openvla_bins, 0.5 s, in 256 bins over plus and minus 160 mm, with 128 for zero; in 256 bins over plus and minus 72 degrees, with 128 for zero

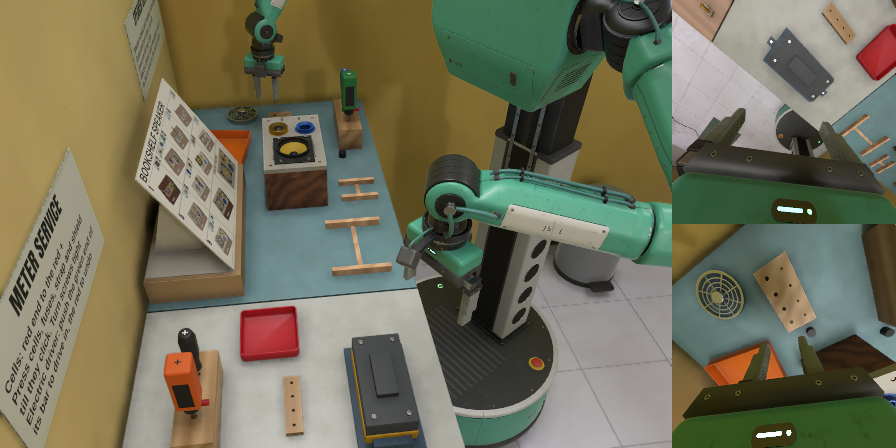R -208 -392 1726, 1 76 65, 97 15 -18, 42. L 158 109 900, 1 76 65, -61 -51 61, 110. Base. Camera 963, -1 -76 -65

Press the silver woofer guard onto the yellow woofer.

74 117 192 129 186 177 97 128 128 128 128 128 128 255 128 128 128
